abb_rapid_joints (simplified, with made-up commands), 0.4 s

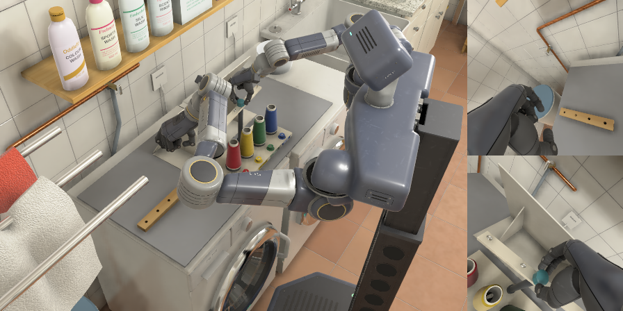R joints 68 97 -88 112 69 -64 52, 487 -259 226, -1 1 -100, 100 -3 -1, 21, tips 14 29 124, 24 65 125, 6 64 125, -10 42 56, -22 42 51. L joints 24 104 -82 91 67 -102 94, 537 109 300, 0 0 -100, -85 -53 0, 18, tips 17 -24 107, 17 -70 108, 6 -43 74, -10 -40 66, -21 -39 60. Torso joints 636. Base. Camera 7 955 1229, 28 -66 -70, -92 -39 0
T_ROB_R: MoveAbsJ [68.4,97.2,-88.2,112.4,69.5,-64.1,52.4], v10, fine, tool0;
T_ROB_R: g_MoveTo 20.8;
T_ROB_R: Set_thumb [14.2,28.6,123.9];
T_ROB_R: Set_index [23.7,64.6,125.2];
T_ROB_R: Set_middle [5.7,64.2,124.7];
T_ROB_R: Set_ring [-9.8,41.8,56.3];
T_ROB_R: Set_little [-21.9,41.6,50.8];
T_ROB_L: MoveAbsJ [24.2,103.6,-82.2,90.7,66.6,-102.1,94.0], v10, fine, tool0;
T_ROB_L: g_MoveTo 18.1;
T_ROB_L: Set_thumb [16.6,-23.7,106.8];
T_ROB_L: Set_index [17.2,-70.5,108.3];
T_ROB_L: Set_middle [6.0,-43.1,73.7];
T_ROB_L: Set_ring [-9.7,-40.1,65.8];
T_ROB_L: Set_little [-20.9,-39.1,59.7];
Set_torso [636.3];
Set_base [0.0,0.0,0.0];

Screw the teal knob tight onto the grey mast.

T_ROB_R: MoveAbsJ [48.1,99.6,-90.7,106.3,64.3,-98.2,106.4], v300, fine, tool0;
T_ROB_R: g_MoveTo 6.0;
T_ROB_R: Set_thumb [16.9,41.5,120.1];
T_ROB_R: Set_index [23.2,57.9,123.4];
T_ROB_R: Set_middle [5.7,60.1,123.6];
T_ROB_R: Set_ring [-10.6,42.5,55.6];
T_ROB_R: Set_little [-21.8,42.2,50.9];
T_ROB_L: MoveAbsJ [24.1,103.6,-82.2,90.6,66.6,-102.1,93.9], v10, fine, tool0;
T_ROB_L: g_MoveTo 18.2;
T_ROB_L: Set_thumb [16.6,-23.8,106.8];
T_ROB_L: Set_index [17.2,-71.2,107.6];
T_ROB_L: Set_middle [6.1,-43.2,73.2];
T_ROB_L: Set_ring [-9.7,-40.2,65.3];
T_ROB_L: Set_little [-20.7,-39.2,59.8];
